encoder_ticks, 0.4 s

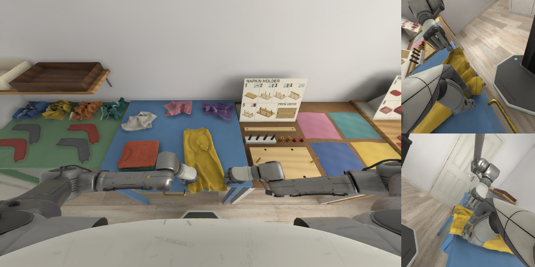R joints 32 64 -97 114 8 11 21, 329 -135 816, 0 40 -92, 7 91 40, 0, tips 17 43 133, 18 58 134, 7 48 68, -11 47 60. L joints 27 43 -79 127 33 -62 0, 332 73 803, -1 21 -98, -4 98 21, 3, tips 16 -36 135, 17 -65 136, 7 -47 80, -10 -43 71. Torso joints 841. Base. Head 0 54. Camera 127 -1 1530, 59 0 -81, 0 -100 0
2408,2774,940,3341,2144,2178,2292,0,17,43,133,18,58,134,7,48,68,-11,47,60,2356,2532,1145,3489,2421,1341,2050,3,16,-36,135,17,-65,136,7,-47,80,-10,-43,71,841,0,0,2048,2049,2663

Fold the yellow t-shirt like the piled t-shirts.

2408,2774,939,3341,2144,2178,2292,0,18,56,128,20,46,129,7,48,68,-11,47,60,2348,2566,1147,3496,2429,1364,2033,3,17,-36,135,16,-64,136,7,-47,80,-10,-43,71,841,0,0,2048,2048,2663
